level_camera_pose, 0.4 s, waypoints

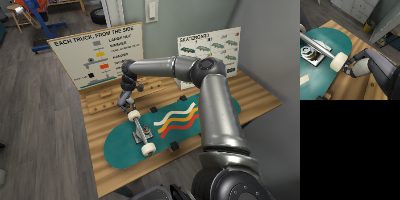R -85 530 347, 41 89 -20, -87 32 -38, 2, tips 13 28 104, 13 48 106, 6 37 57, -8 34 52. Base. Head -25 52. Camera 636, 0 79 62, 100 0 0
R479632337541589480413532462002t500500500i500500500m500500500r500500500 B500500500 E500500

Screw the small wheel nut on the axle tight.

R478633337585552500449583478000t501510497i502488496m500500497r500500497
